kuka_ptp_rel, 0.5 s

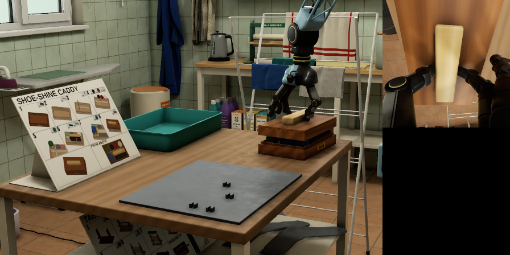R joints 23 29 -10 109 9 41 -36, 605 -322 986, 4 0 -100, 100 -5 4, 37, tips 0 -31 175, 30 95 176, 0 29 178, -30 95 176. Torso joints 517. Base. Camera -200 1604 1408, 53 -82 -22, -84 -54 -2

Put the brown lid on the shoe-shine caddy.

PTP_REL {A1 0.58, A2 2.13, A3 0.63, A4 0.74, A5 0.57, A6 -2.86, A7 -0.57}
GRIP(21.8)
